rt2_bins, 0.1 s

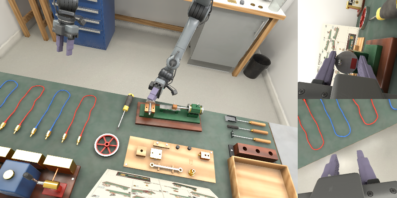R 357 -280 201, 42 0 -91, 0 -100 0, 40. L 340 160 72, 100 -5 0, 0 0 -100, 47. Base. Camera 858 270 768, -60 -14 -79, -38 92 13

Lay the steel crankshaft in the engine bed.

0 128 128 128 128 128 128 147 128 128 128 128 128 128 87 128 128 128
